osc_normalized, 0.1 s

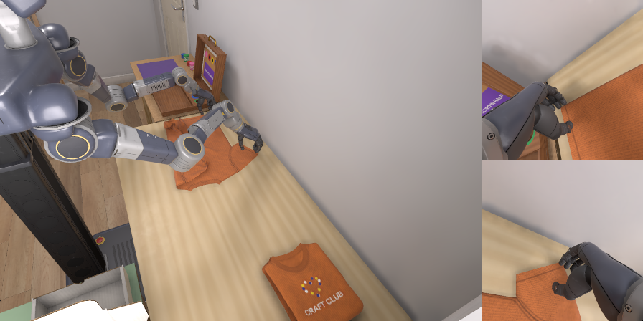R 672 -15 37, 0 0 -100, 96 -29 0, 38, tips 15 20 125, 21 73 125, 4 73 125, -12 74 122, -28 76 109. L 605 324 37, -1 0 -100, -100 -4 1, 35, tips 15 -22 124, 21 -71 125, 4 -72 125, -13 -73 121, -28 -74 109. Base. Camera 198 -840 828, 35 65 -68, 90 -44 4

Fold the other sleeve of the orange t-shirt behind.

[-0.002, -0.001, -0.030, 0.000, 0.000, 0.000, 0.22, 0.000, 0.000, 0.000, 0.000, 0.000, 0.000, 0.000, 0.000, 0.000, 0.000, 0.000, 0.000, 0.000, 0.000, 0.000, 0.001, 0.000, -0.028, 0.000, 0.000, 0.000, 0.27, 0.000, 0.000, 0.000, 0.000, 0.000, 0.000, 0.000, 0.000, 0.000, 0.000, 0.000, 0.000, 0.000, 0.000, 0.000, 0.000, 0.000, 0.000]
